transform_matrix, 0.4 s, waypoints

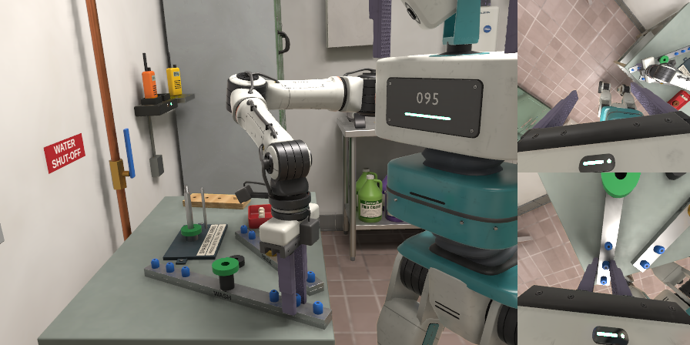R 428 -35 31, 0 0 -100, -88 -47 0, 28. L 381 206 456, 0 -1 -100, 29 -96 1, 128. Base. Camera 787 524 459, -46 -85 -27, -87 49 -6
right matrix: 0.468 -0.884 -0.001 0.428 -0.884 -0.468 0.002 -0.035 -0.002 0.000 -1.000 0.031; gripper: 0.028
left matrix: 0.956 0.292 -0.001 0.381 0.292 -0.956 -0.006 0.206 -0.003 0.005 -1.000 0.456; gripper: 0.128
base: 0.000 0.000 0.000

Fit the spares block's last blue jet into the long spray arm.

right matrix: 0.467 -0.884 0.000 0.428 -0.884 -0.467 0.000 -0.035 0.000 0.000 -1.000 0.059
left matrix: 0.956 0.292 -0.002 0.381 0.292 -0.956 -0.006 0.205 -0.003 0.005 -1.000 0.456
